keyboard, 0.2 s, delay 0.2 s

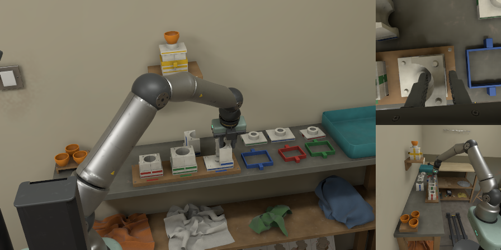R 92 849 1361, -4 95 30, 99 0 14, 32. Base. Camera 936, -3 49 87, 100 6 0

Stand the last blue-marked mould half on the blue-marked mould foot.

> a4 r20 s3
